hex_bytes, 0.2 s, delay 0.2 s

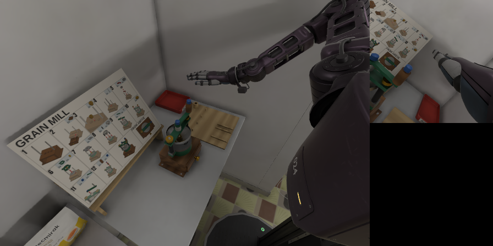R 61 455 574, -46 89 6, -83 -45 33, 25, tips 46 87 62, 22 120 82, 3 129 86, -15 121 82, -34 103 71. Base. Camera 742, -3 74 67, 100 4 0

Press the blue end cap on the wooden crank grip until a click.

done
